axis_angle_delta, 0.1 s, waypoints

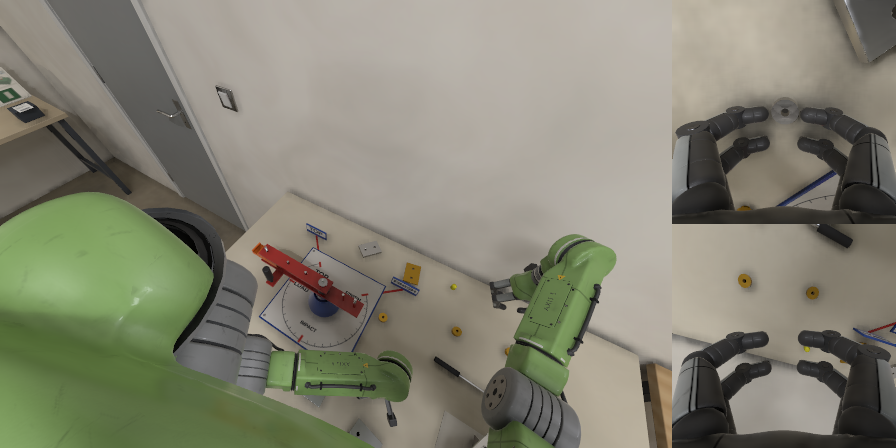R 545 -250 195, 0 0 -100, -32 95 0, 28, tips 18 -22 130, 18 22 130, -18 22 130, -18 -22 130. L 212 -32 1, 0 0 -100, -63 78 0, 31, tips 19 23 130, 18 -23 131, -18 -23 130, -18 23 131. Base. Camera 97 37 869, 52 31 -79, 51 -86 0

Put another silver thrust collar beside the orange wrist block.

right position: 0.1 -0.1 -0.1; gripper: 2.9; thumb: 0.0 0.0 0.0; index: 0.0 0.1 0.0; middle: 0.0 0.0 0.0; ring: 0.0 0.0 0.0
left position: -0.1 0.1 0.0; rotation: -0.59 -0.73 0.35 0.3; gripper: 1.9; thumb: 0.0 -0.6 0.0; index: 0.0 0.5 0.0; middle: 0.0 0.5 0.0; ring: 0.0 -0.5 0.0
base: 0.0 0.0 0.0
